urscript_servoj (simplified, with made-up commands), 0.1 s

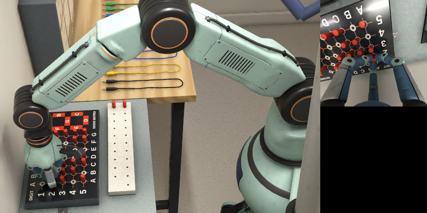R joints -25 43 81 -4 50 -40, 519 245 55, -1 0 -100, 40 92 0, 6, tips 0 -11 145, 11 6 145, -8 4 145. Torso joints 288. Base. Camera 57 838 1036, 20 -67 -72, -96 -29 1
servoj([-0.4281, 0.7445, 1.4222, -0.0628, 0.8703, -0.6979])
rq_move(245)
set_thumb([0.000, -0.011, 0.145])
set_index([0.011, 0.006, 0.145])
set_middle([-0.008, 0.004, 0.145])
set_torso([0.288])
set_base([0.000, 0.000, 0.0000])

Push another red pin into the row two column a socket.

servoj([-0.4285, 0.7403, 1.4223, -0.0628, 0.8746, -0.6975])
rq_move(236)
set_thumb([0.000, -0.013, 0.145])
set_index([0.013, 0.007, 0.145])
set_middle([-0.011, 0.005, 0.145])
